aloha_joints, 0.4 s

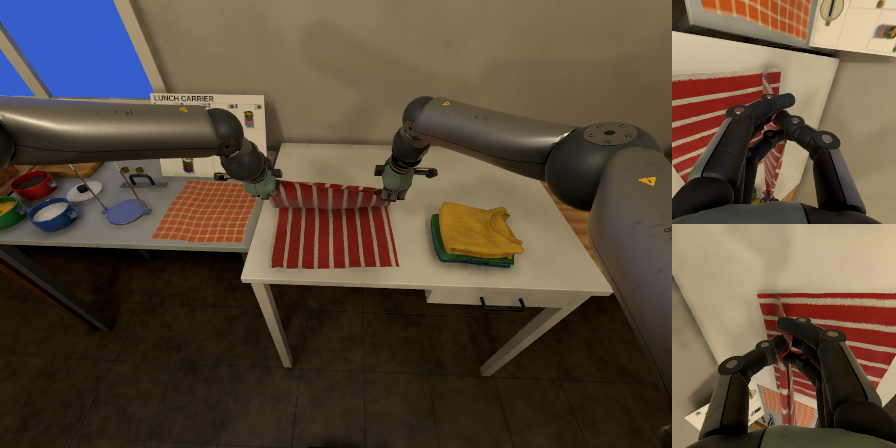R joints 93 14 -111 54 -56 -1 -48, 780 -127 961, 41 4 -91, -91 -4 -41, 0, tips 0 -6 142, 23 1 144, 0 11 147, -23 4 145. L joints 105 31 -121 90 -47 -23 -31, 743 201 1012, 65 5 -76, 76 4 65, 0, tips 0 -2 143, 23 2 143, 0 -15 149, -23 3 144. Torso joints 786. Base. Head 2 47. Camera 137 3 1512, 68 2 -73, 3 -100 0
[1.829, 0.546, -2.111, 1.569, -0.825, -0.406, -0.540, 0.00, 0.000, -0.002, 0.143, 0.023, 0.002, 0.143, 0.000, -0.015, 0.149, -0.023, 0.003, 0.144, 1.630, 0.237, -1.936, 0.951, -0.971, -0.011, -0.843, 0.00, 0.000, -0.006, 0.142, 0.023, 0.001, 0.144, 0.000, 0.011, 0.147, -0.023, 0.004, 0.145, 0.786, 0.000, 0.000, 0.000, 0.030, 0.819]

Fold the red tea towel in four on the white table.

[1.791, 0.587, -2.142, 1.708, -0.800, -0.533, -0.482, 0.00, 0.000, -0.010, 0.138, 0.023, 0.003, 0.144, 0.000, 0.001, 0.144, -0.023, 0.004, 0.144, 1.594, 0.251, -1.933, 0.987, -1.018, 0.014, -0.826, 0.00, 0.000, 0.001, 0.139, 0.023, 0.002, 0.144, 0.000, 0.002, 0.143, -0.023, 0.003, 0.144, 0.785, 0.000, 0.000, 0.000, 0.030, 0.819]
